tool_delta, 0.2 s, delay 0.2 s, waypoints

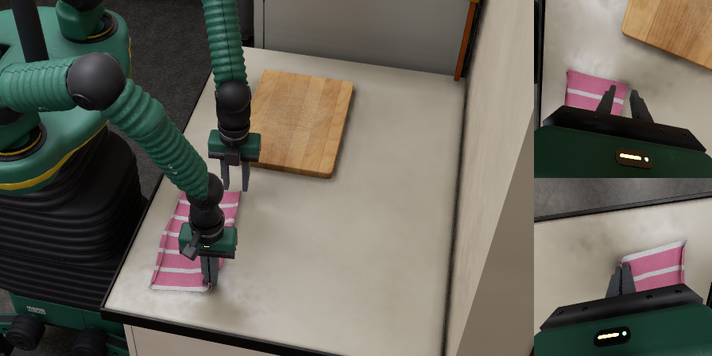R -112 1331 1030, 0 100 0, -99 0 12, 2. L -66 1307 1282, 0 100 0, 99 0 -12, 32. Base. Camera 2070, 0 71 71, 100 0 0

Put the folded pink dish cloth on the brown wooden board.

R500500500500500500501 L489504529500500500500 B500500500
